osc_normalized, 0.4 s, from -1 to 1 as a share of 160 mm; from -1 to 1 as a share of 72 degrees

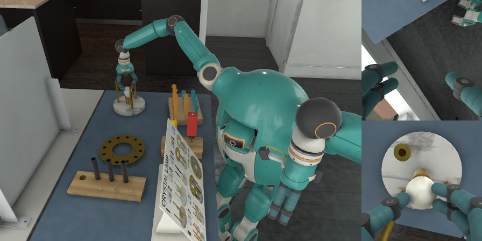R 206 -732 135, 0 0 -100, 93 -38 0, 27, tips 0 -24 145, 12 20 147, -12 21 146. L 399 357 413, 1 0 -100, -96 -28 -1, 60, tips 0 39 145, 12 -38 146, -12 -38 146. Base. Camera 829 515 933, -50 -62 -60, -79 62 2

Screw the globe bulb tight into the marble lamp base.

[0.000, -0.003, -0.001, -0.008, 0.004, -0.665, 0.84, 0.000, 0.012, -0.005, 0.000, -0.005, 0.002, 0.000, -0.009, -0.005, 0.000, 0.000, 0.000, 0.000, 0.000, 0.000, 0.04, 0.000, 0.000, 0.000, 0.000, 0.000, 0.000, 0.000, 0.000, 0.000, 0.000, 0.000, 0.000]
